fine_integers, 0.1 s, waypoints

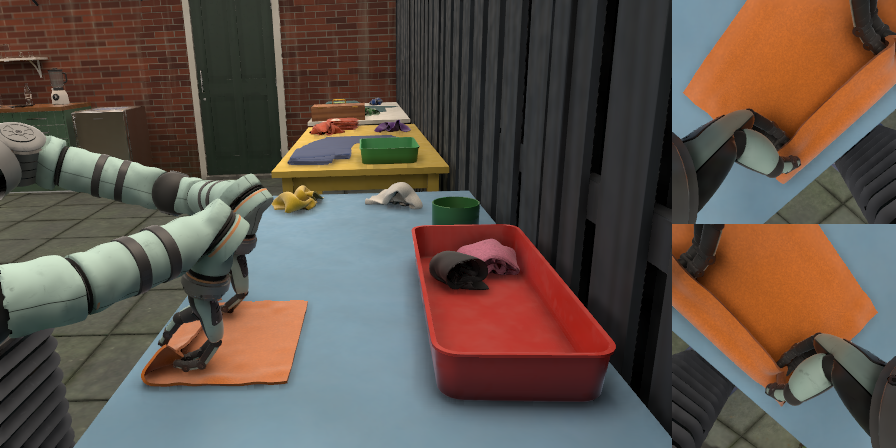R 494 -83 32, -81 0 -59, 59 0 -81, 23, tips 13 22 104, 18 58 106, 3 57 105. L 494 84 28, -81 0 -59, -59 0 81, 12, tips 13 -27 104, 17 -52 105, 4 -52 105. Base. Camera 780 -773 425, -6 96 -29, 100 5 -4
49356,-8328,3200,-16587,-16549,8416,2303,1296,2199,10438,1802,5803,10560,327,5721,10509,49387,8417,2794,16557,-16574,-8459,1201,1303,-2692,10442,1731,-5154,10512,391,-5152,10502,0,0,0

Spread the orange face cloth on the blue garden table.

49302,-8396,3210,-16614,-16544,8396,2834,1303,2020,10421,1797,6089,10510,329,6149,10522,49300,8347,2737,16547,-16572,-8459,1299,1252,-2639,10435,1762,-5201,10537,369,-5232,10539,21,-1,-1
